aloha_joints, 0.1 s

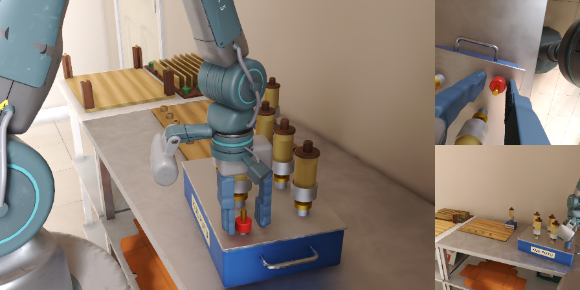R joints -37 23 136 0 21 -61, 325 221 110, 1 1 -100, -99 -13 -1, 41. Torso joints 209. Base. Camera 234 -446 572, 9 90 -43, 99 -10 -1
[-0.642, 0.393, 2.378, 0.006, 0.360, -1.061, 0.46, 0.209, 0.000, 0.000, 0.000]

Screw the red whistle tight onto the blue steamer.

[-0.618, 0.392, 2.383, 0.014, 0.359, -1.581, 0.46, 0.209, 0.000, 0.000, 0.000]
